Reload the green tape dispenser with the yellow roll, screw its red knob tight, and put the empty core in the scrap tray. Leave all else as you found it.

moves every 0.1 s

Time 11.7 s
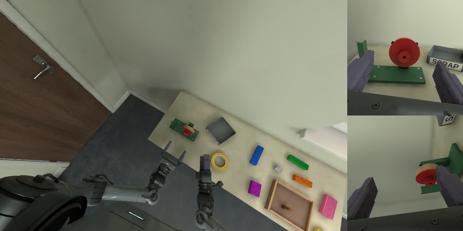C570 R549701264507500600500600500094e586648165 L512707278554500584584513447094e422656227

hold
L500500500
hold
hold
L503503506502500503460
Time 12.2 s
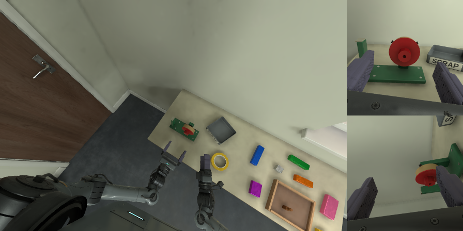C569 R544696263509500600500600500094e579643164 L507702278555500583583513445094e416652229

L508507513504500506460
L514512522506500509460
L519516528508500512500
L520516530508500513460
L519514529507500512500
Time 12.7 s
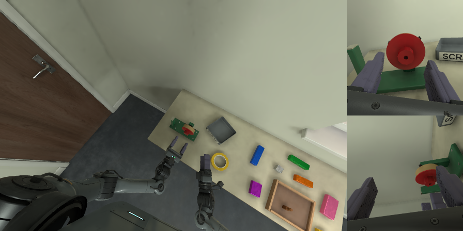C569 R544696263509500600500600500094e579643164 L515709290555499583578535448057e429653233

L515509525506500510500
L512504520504500508500
L510502516503500506500
L508501513502500504500
L506500508501500503500
